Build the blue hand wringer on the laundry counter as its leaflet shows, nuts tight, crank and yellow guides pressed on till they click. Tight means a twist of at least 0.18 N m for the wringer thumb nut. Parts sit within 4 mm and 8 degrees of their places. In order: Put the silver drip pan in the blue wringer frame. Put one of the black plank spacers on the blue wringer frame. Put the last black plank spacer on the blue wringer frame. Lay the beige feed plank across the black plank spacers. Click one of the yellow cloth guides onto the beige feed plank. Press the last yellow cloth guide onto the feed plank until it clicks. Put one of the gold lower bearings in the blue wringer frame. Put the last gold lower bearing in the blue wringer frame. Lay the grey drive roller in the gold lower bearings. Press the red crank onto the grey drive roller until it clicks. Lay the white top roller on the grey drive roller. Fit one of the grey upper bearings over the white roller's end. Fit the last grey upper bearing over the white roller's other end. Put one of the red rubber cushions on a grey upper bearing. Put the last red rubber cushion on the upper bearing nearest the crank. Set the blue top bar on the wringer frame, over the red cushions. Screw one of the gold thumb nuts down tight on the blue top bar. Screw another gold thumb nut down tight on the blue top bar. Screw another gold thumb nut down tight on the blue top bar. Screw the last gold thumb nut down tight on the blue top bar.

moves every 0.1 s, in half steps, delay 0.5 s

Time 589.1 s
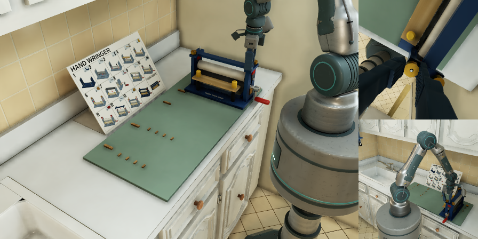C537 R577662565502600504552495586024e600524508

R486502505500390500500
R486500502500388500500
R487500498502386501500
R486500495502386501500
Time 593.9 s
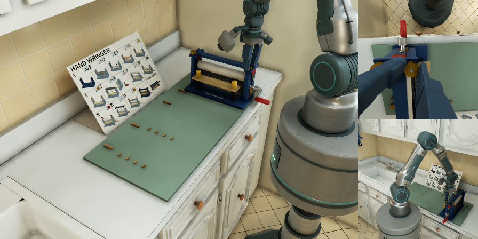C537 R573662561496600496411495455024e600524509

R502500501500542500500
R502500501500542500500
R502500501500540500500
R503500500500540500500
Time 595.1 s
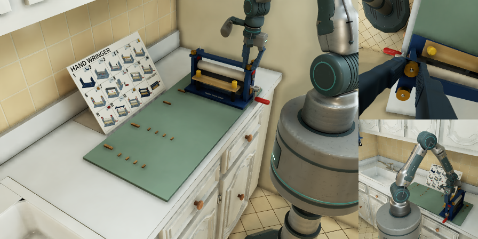C537 R573662564495600502417495555024e600524509

hold
hold
hold
hold
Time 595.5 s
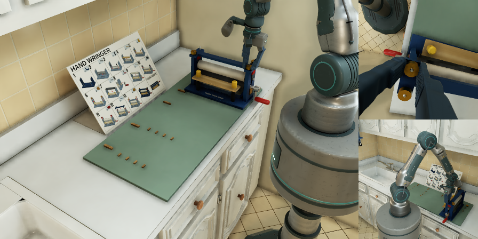C537 R573662564495600502418495557024e600524509

R501500498500498500510
R501500498500498500509
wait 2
R501496496
R500474497500498500500
R497446500502490501500
R498424503503464500500
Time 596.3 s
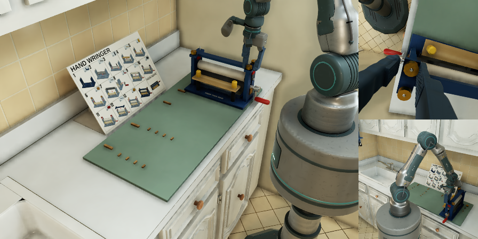C537 R573662564496600502418495557033e600524509

R495418506503438500500
R485424524501426498500
R474436543501424498500
R462464559503422500500
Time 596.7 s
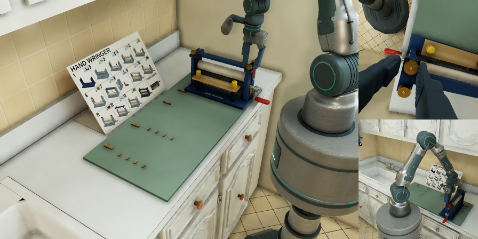C537 R573656565495600502416495554033e602522505

R456490567502422501500
R454512573502424501500
R454522573503426502500
R453526572503424502500
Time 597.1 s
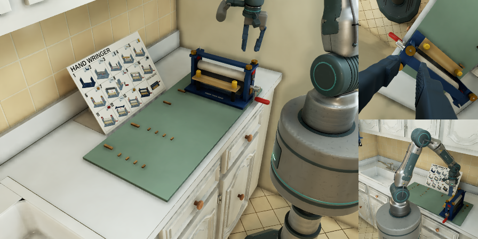C537 R569640570495600501400495506033e604520500

R454524570503424502500
R455526571503424502500
R457526570502424504500
R455526571502424504500
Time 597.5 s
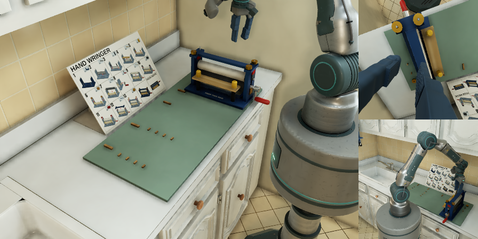C537 R560640585494600499413494451033e598527513

R457526570502426504500
R457534565502426504500
R461544561502424504500
R467558552502424504500
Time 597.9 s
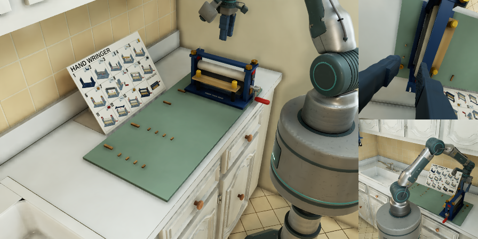C537 R549646601493600496454494411033e590539527

R474570543501424506500
R482580529501424506500
R490586517500426503500
R496588505500426503500
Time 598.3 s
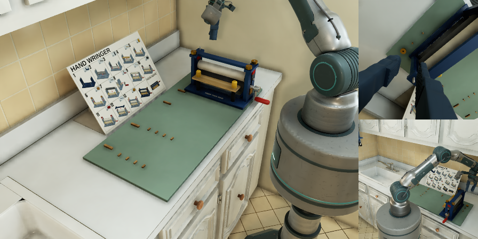C537 R540653616493599492509493401033e583557541

R500590500500424503500
R504586498500428503500
R502580497499434502500
R502560497500448500500
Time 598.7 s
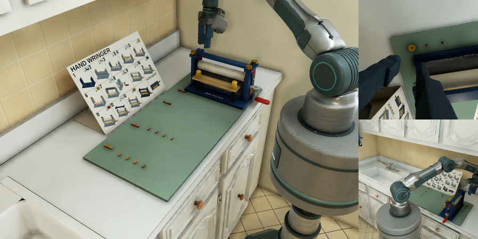C537 R535669623496599488562493421033e578577550

R501540498502466501500
R501516498502484501500
hold
R501498498
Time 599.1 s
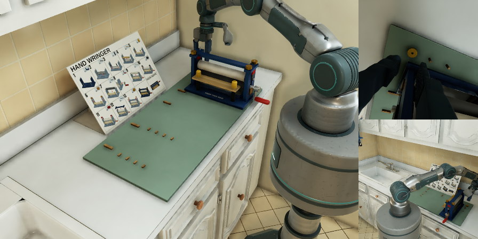C537 R535688623501599486593494464033e575591553

hold
R504502498
R504518498500502500500
R504534498
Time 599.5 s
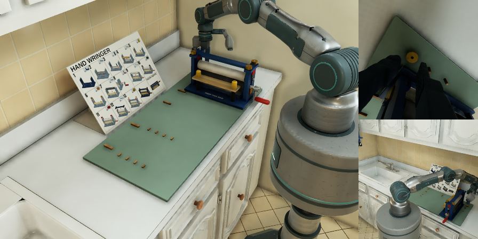C537 R535693623503599486598495480033e574595554

R502544497
R502542497502502501500
R500534497
R498520499
R498508499
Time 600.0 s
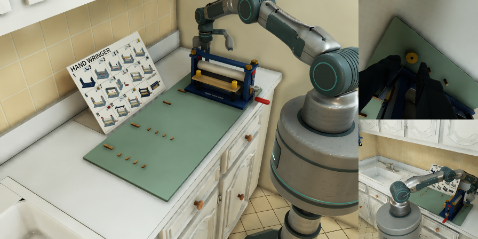C537 R536696624503599486598494479033e574598554

hold
R502500497
R502500497501500498481
hold
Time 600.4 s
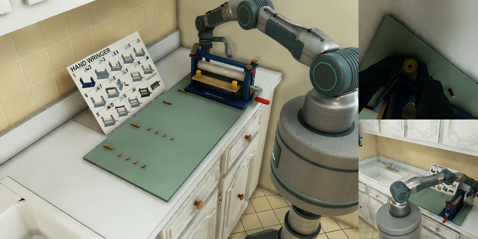C537 R535704624502599486597495478033e574603555

hold
hold
hold
hold
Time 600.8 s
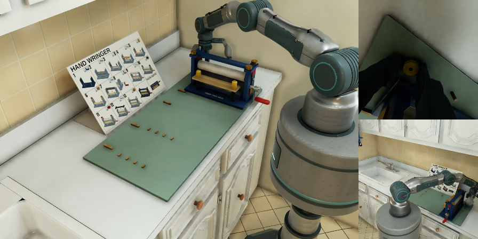C537 R535705624502599486597495478033e574603555

hold
hold
R501476498
R501448498500498500500
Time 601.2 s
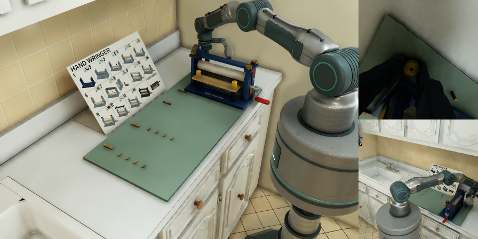C537 R535705624503599487597494478025e573603555

R502420497500488500500
R502408497499478502500
R501400498500472500500
R502402497500472500500
R502400497500472500500
R502400497500472500500
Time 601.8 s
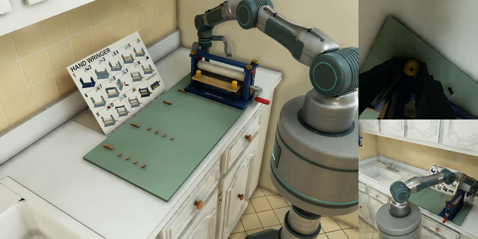C537 R535697624503599487598494480025e574596554

R498402489498472499500
R494408478498472499500
R488424462500474500500
R483446448500476500500
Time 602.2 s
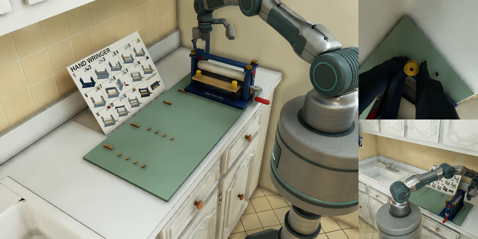C537 R535677624505599488600495500025e575584551

R484470451500482500500
R488490462500488500500
R495500479
hold
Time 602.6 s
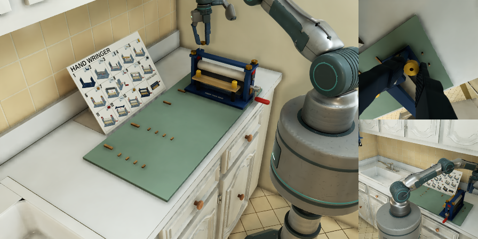C537 R534656621507599489598495521025e574572546

hold
R501518498
R501534498
R501534498
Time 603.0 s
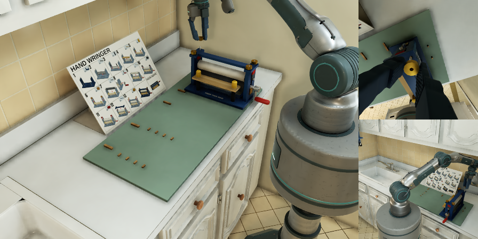C537 R531651613509599490595495532025e574564541

R501522498
R500516497
R500516497
R501516498
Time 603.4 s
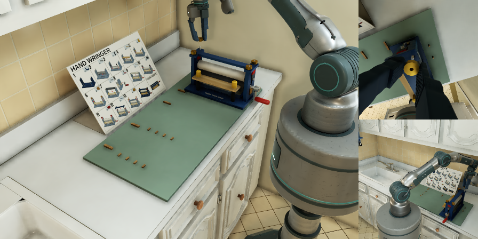C537 R531654612509599490595495532025e573565541

R502516497500508500500
R500508493500550500500
R499502487500594500500
R498500486499614502500
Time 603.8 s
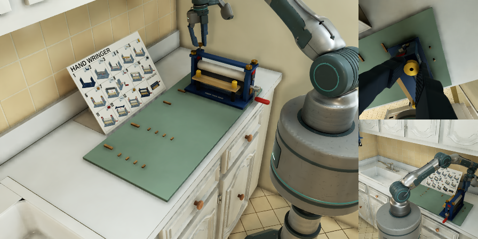C537 R531658612509599490595495532025e573567542

R495500486499618502500
R492500487499618502500
R490500490499618502500
R488500493499618502500
